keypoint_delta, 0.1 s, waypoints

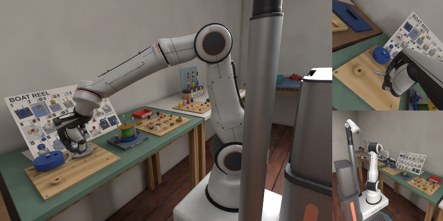R -399 356 648, -5 100 7, -85 -8 52, 0, tips 24 52 155, 26 78 157, 9 64 89, -15 61 80, -31 59 73. Base. Camera 426, -2 30 95, 100 8 0

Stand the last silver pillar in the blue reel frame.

R498503475543484566534483569t501507497i501494497m500500500r500501500l501500500 B500500500
